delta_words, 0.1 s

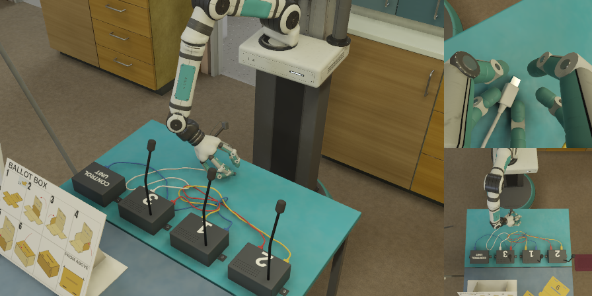R 21 1242 1431, 70 69 -17, -43 22 -87, 44, tips 0 -30 146, 29 -9 146, 18 24 146, -17 24 146, -28 -9 146. Base. Camera 2053, 0 63 78, 100 1 0

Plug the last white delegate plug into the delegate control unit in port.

R left 2 down 1 away 2 tipaway 0 close 5t500503500i497501500m499499500r501498500l502501500 B500500500
